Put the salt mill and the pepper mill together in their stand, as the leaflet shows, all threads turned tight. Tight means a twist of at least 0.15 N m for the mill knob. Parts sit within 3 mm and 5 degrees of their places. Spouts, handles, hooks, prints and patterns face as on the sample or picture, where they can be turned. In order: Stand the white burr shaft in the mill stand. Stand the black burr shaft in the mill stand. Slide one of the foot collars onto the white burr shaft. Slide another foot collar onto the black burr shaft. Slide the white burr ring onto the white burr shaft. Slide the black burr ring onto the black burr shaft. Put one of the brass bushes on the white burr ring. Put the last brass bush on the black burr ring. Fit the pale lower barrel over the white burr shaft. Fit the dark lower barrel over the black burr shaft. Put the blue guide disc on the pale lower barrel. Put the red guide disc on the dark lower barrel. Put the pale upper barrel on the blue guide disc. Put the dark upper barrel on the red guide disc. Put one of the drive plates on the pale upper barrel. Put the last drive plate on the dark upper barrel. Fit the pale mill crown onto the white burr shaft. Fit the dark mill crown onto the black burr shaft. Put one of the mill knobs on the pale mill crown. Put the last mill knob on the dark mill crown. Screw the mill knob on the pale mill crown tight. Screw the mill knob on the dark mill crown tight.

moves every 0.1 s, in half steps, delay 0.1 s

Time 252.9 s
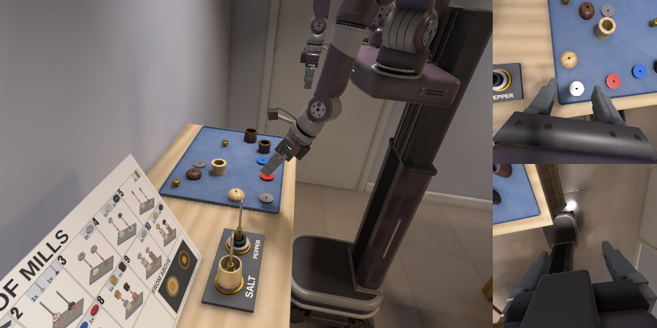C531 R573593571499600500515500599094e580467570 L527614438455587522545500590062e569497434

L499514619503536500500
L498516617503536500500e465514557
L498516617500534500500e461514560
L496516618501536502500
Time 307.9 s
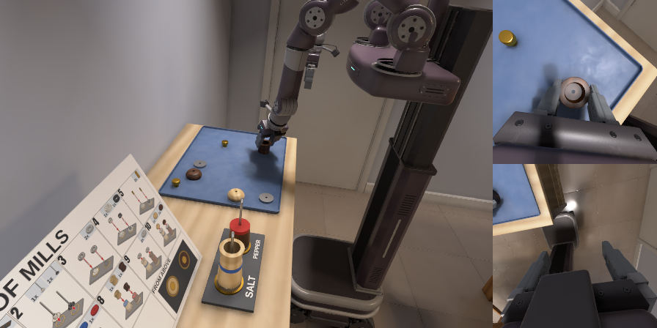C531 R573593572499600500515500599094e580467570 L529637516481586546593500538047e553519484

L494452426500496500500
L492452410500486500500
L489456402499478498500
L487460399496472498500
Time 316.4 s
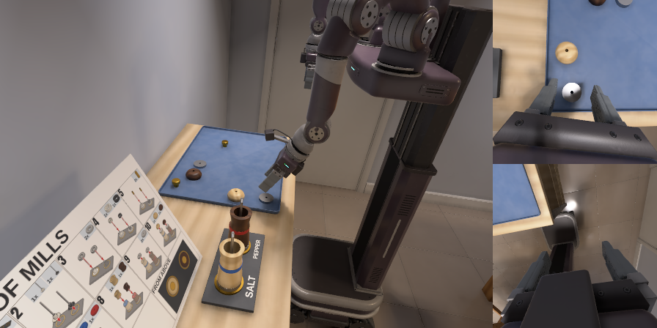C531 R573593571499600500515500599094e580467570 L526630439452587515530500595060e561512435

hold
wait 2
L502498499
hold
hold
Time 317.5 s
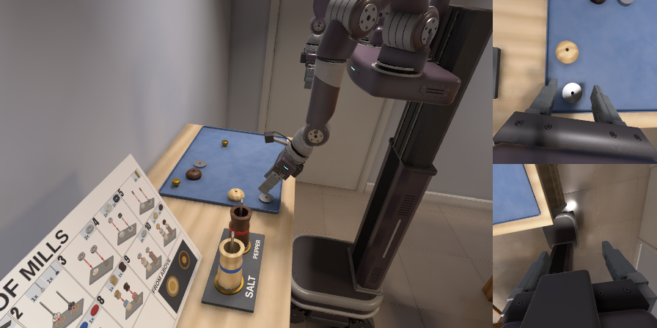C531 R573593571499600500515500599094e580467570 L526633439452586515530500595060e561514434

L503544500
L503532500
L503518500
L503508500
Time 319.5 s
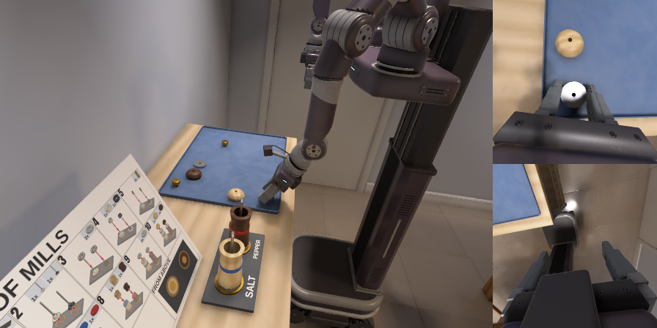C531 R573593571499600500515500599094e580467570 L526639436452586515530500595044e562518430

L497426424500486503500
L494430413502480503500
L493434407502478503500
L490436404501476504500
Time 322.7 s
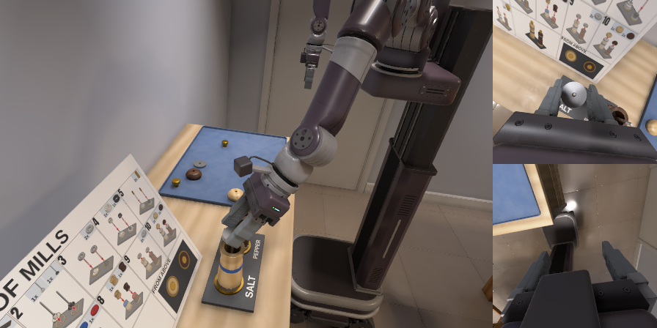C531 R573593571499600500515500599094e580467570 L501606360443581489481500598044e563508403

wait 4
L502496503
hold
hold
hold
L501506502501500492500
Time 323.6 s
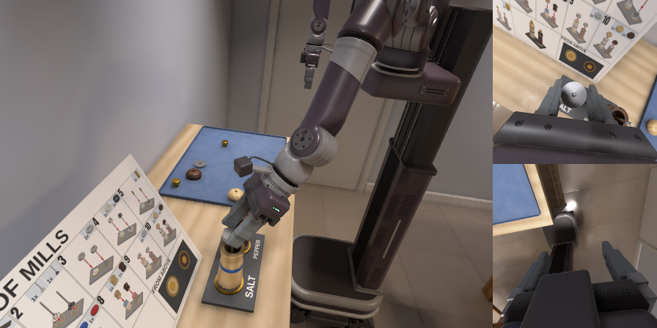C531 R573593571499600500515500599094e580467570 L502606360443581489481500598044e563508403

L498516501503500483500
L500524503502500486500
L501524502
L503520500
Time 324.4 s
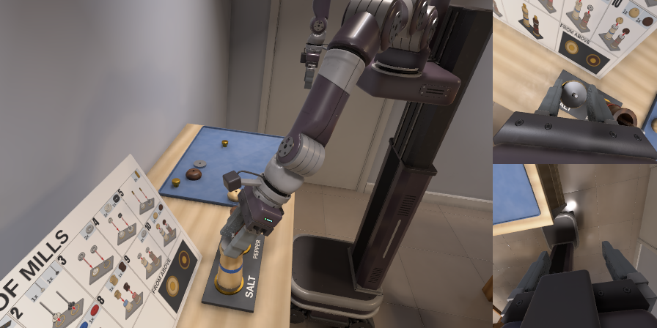C531 R573593571499600500515500599094e580467570 L501614360450586491481500598044e560513402

L501498502500500500510
hold
hold
hold
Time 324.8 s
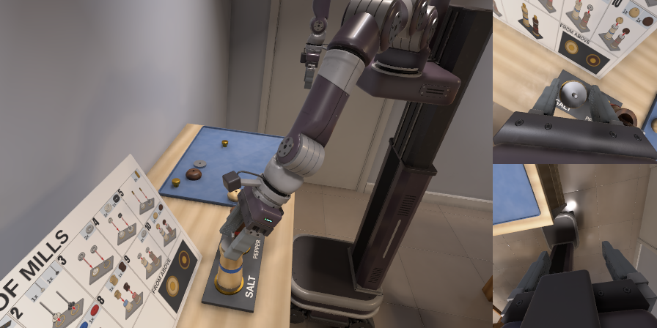C531 R573593571499600500515500599094e580467570 L501614360451586491481499598054e560514402

L511494505
L526488509
L547482521
L567476538
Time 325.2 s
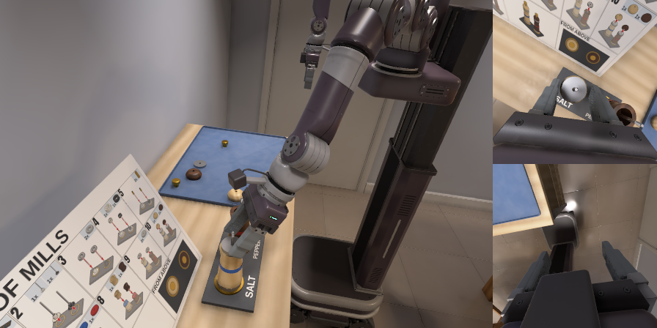C531 R572593571499600500515500599094e580467570 L506612362450586490481500598054e563509402

L571478562500502500500
L562484583502506499500
L541494601502514499500
L516504612502522499500
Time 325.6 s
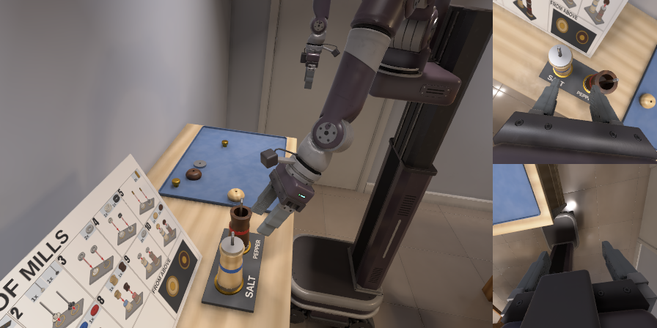C531 R573593571499600500515500599094e580467570 L518609375450586492484500599054e568500406

L495512614502526499500
L483516613502528499500
L474516612500528500500
L469516608501528502500
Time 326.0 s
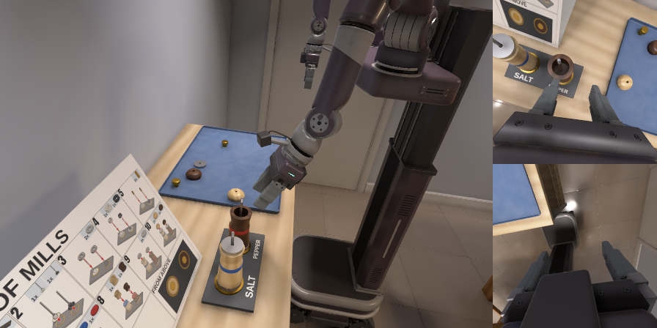C531 R573593571499600500515500599094e580467570 L515612401450587502505500600054e564498419

L465518609503530500500
L461520607503530500500
L456520603501528502500
L453520600501528502500
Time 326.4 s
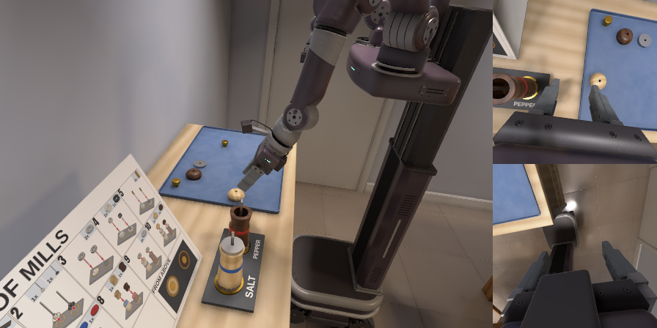C531 R573593571499600500515500599094e580467570 L507617424451586513525500597054e557502429

L453518600500528500503
L452518601500528500500
L450518595501528502500
L448520596501530502500
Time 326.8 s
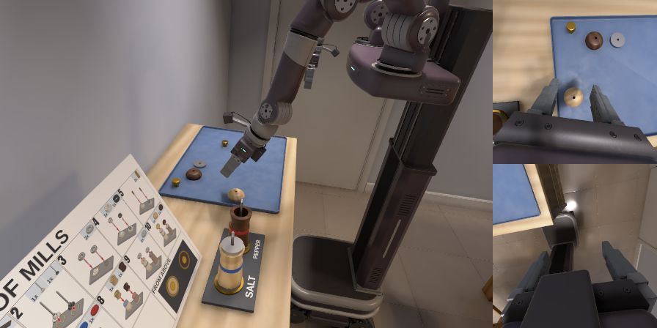C531 R573593571499600500515500599094e580467570 L496621444455587522545500589057e547507440

L445520596501530502500
L443518595501528502500
L444518594501526502500
L441518593501522502500
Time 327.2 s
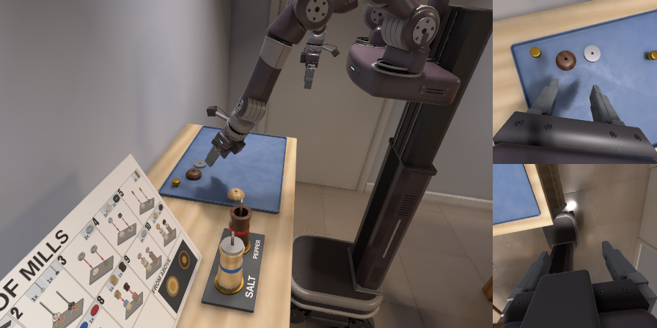C531 R573593571499600500515500599094e580467570 L484626465461587531562500578057e538514451

L444516587501516502500
L447514577501508502500
L457510563
L470506544
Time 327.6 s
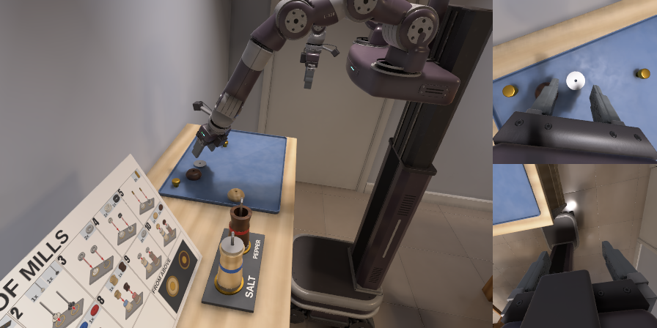C531 R573593572499600500515500599094e580467570 L474629480463586534568500573057e533520460

L485502523
hold
hold
hold
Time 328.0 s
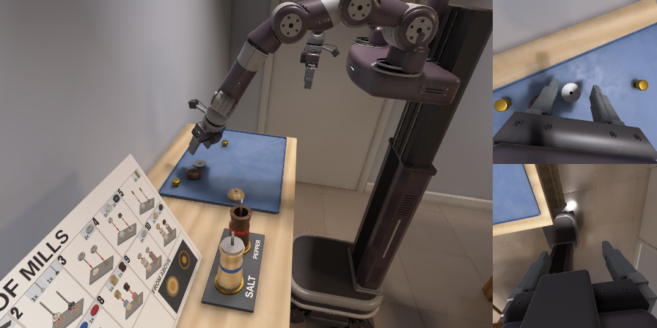C531 R573593572499600500515500599094e580467570 L471630484463586535568500573057e532523464

hold
hold
L502500499
hold
hold
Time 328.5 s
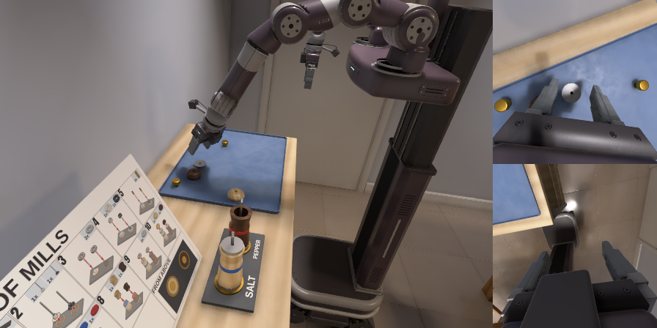C531 R573593572499600500515500599094e580467570 L470630484463586535568500573057e532524463

hold
L503508500
L503520500
L503536500
L502548499
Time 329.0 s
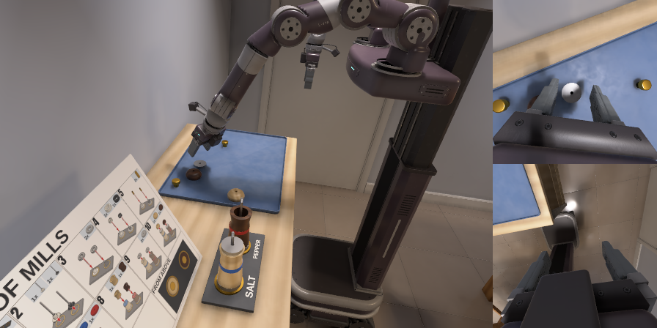C531 R573593572499600500515500599094e580467570 L470633484463586535568500573057e532526463

L502544499
L502532499
L503520500
L503510500
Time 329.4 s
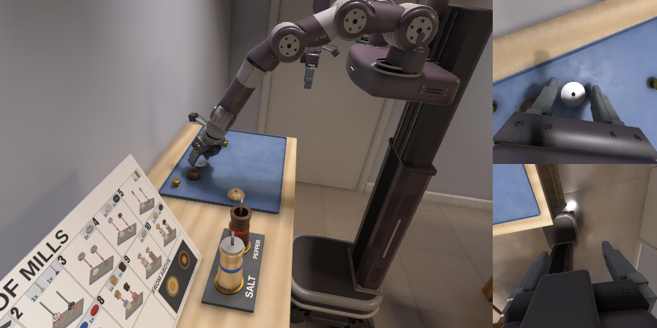C531 R573593572499600500515500599094e580467570 L470643484463586535568499573057e533537463

hold
hold
L503498500500500500460
L503498500500500500460
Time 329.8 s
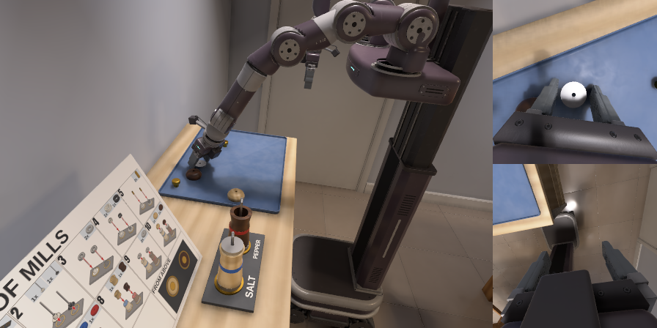C531 R573593572499600500515500599094e580467570 L470643484463586535568500573057e533537463

L503500500500500500460
L503500500500500500490
L504500499500500500490
L504500499500500500490
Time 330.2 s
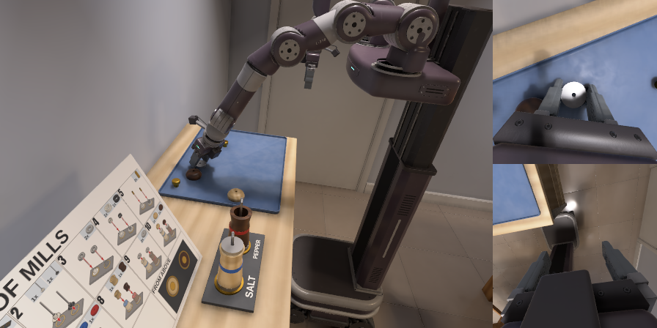C531 R573593572499600500515500599094e580467570 L470643484463586535568499573043e533538463

hold
hold
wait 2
L505482497
L509462489
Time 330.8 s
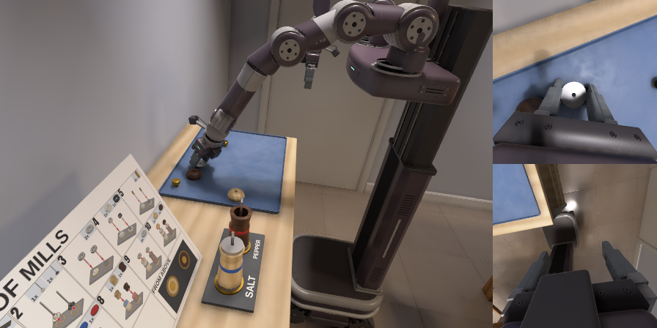C531 R573593572499600500515500599094e580467570 L471643484463586535568499573043e533536463

L519436472500498500500
L535420456499496498500
L543416440499488498500
L549424428498482497500
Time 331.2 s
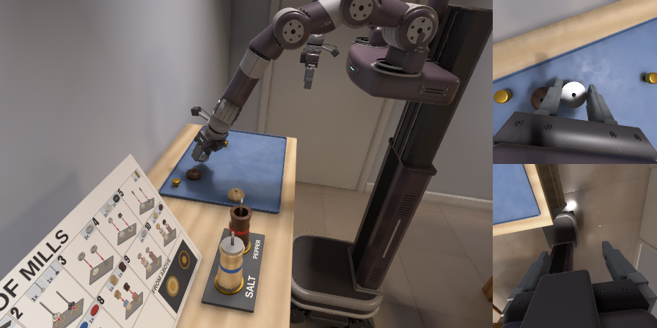C531 R572593572499600500515500599094e580467570 L474632478462586534567500575043e533523460

L553434420498478497500
L554442414499476496500
L554448407499476496500
L553456406497476495500
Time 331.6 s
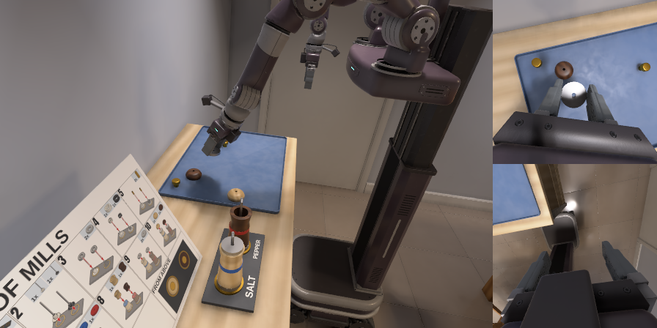C531 R573593572499600500515500599094e580467570 L486616459458587526552500585043e543502448

L553460403497474495500
L552464401499474496500
L551468400499474496500
L550470395498474497500
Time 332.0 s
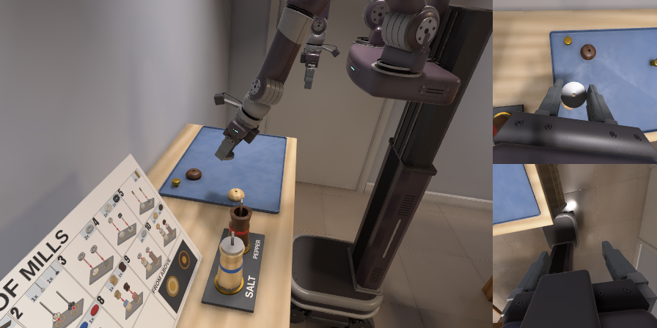C531 R573593571499600500515500599094e580467570 L496608438457589517535499594043e551493438

L546474393498474497500
L544478393499476496500
L541484392499476496500
L540486390498476497500
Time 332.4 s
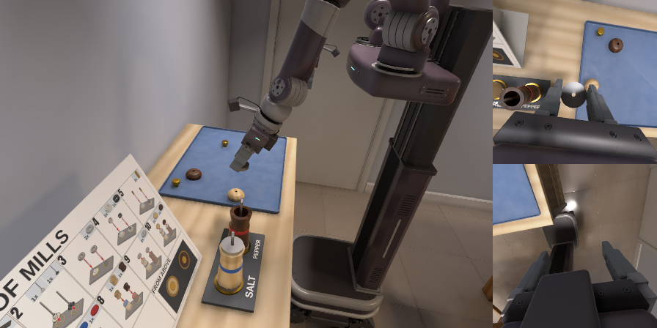C531 R573593571499600500515500599094e580467570 L505603418456589510520499598043e556489429

L536490396498484497500
L530492407499492498500
L520494429
L513496456
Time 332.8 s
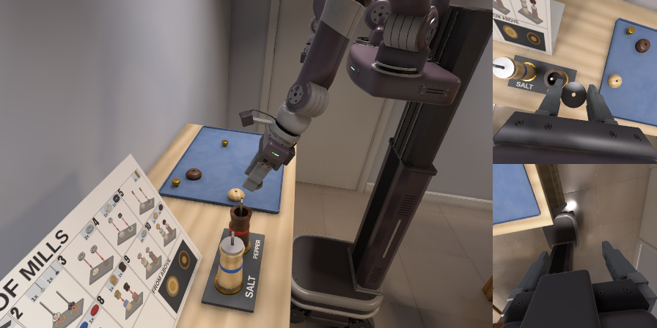C531 R573593571499600500515500599094e579467570 L512601396457590504508499600043e561489417

L506496481
hold
hold
hold
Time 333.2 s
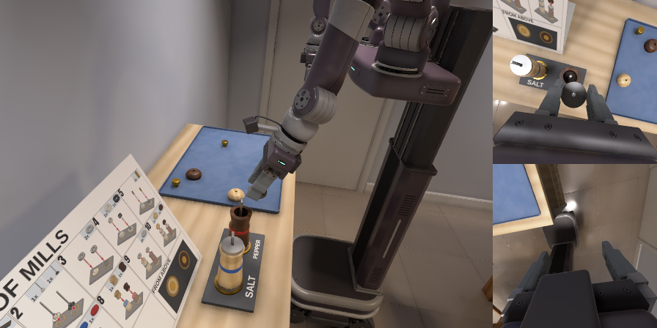C531 R573593571499600500515500599094e580467570 L513601390457590504508500600043e562489413

hold
hold
L486498498
L468498493
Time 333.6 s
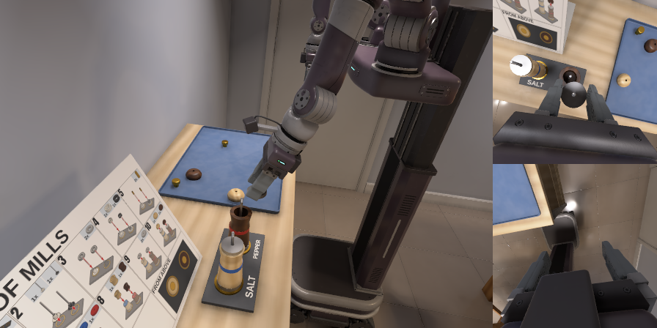C531 R573593571499600500515500599094e580467570 L513601390457590504508500600043e562489413

L464502491498498501500
L470504492
L482506496
L494510499
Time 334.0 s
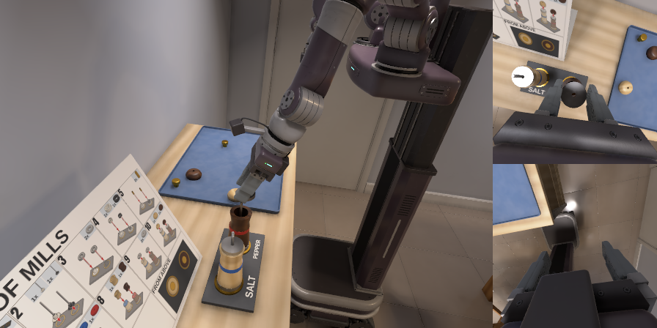C531 R572593571499600500515500599094e580467570 L505603388457590503507500600043e558493413

L501514502
L501516502
L501512502
L501508502
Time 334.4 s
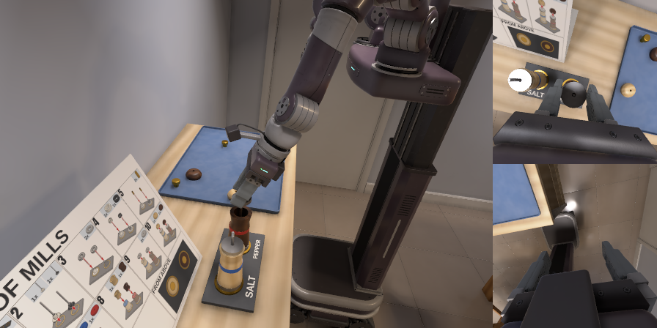C531 R573593571499600500515500599094e580467570 L505606388457590503507500600043e557496413

L501502502
hold
hold
hold
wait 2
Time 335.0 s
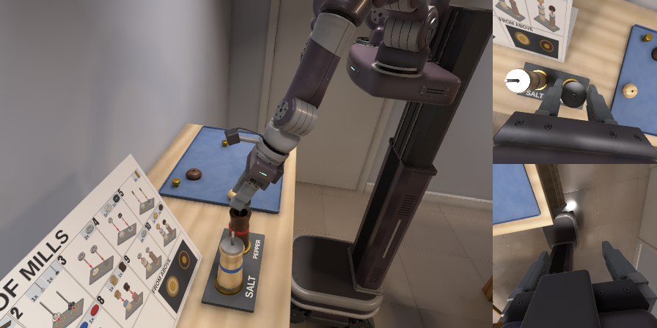C531 R573593571499600500515500599094e580467570 L504607388457590503507500600043e557497412

L502496503
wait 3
L507504503500502507500
L507512503502502513500
L506520501502500513500
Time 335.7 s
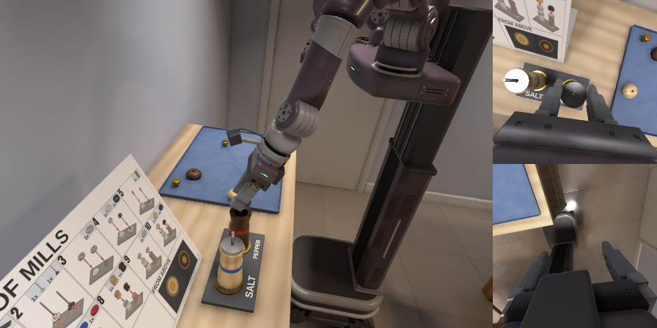C531 R573593571499600500515500599094e580467570 L505609388453588504508500600043e559499412

L506524501501500509500
L504520502
L502514503498500501500
hold
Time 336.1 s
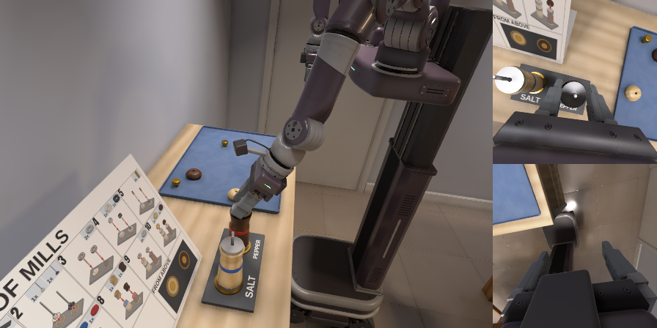C531 R573593571499600500515500599094e580467570 L505613388450586504508500600043e560504411

hold
hold
L503498500500500500511
hold
hold
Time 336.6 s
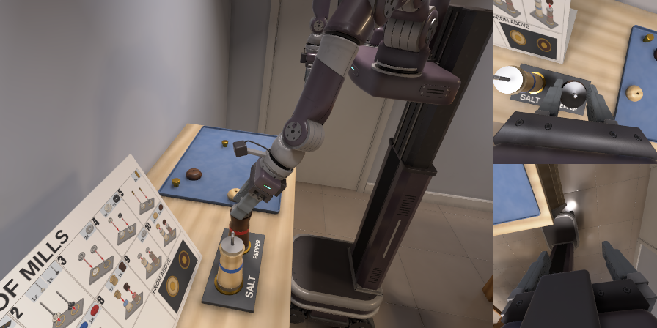C531 R573593571499600500515500599094e580467570 L505614388450586504508500600043e560504411

hold
hold
hold
L504496502
L517492503
